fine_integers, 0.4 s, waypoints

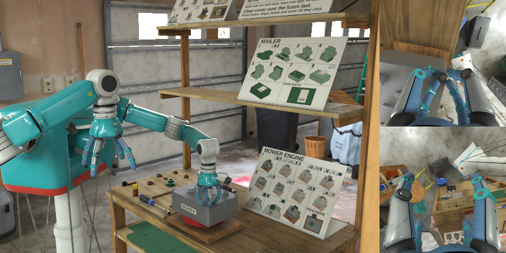R 388 -326 443, 0 1 -100, 0 100 1, 126, tips 0 -73 123, 72 0 123, 0 72 123, -72 0 123. L 530 136 158, 0 0 -100, 42 -91 0, 20, tips 0 17 123, 17 0 123, 0 -17 123, -17 0 123. Base. Camera 906 -1187 751, -31 93 -21, 95 32 -2
38812,-32576,44337,14,31378,106,12610,0,-7257,12321,7240,0,12327,0,7239,12327,-7240,0,12327,53038,13554,15805,30624,6799,-20,2027,0,1671,12325,1730,0,12316,0,-1696,12292,-1705,0,12337,0,0,0

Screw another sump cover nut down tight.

38817,-32571,44341,14,31372,105,12610,0,-7253,12323,7235,0,12329,0,7235,12329,-7235,0,12329,53009,13492,15813,30611,6843,-24,1552,0,1171,12325,1230,0,12316,0,-1296,12292,-1105,0,12337,-1,22,-1
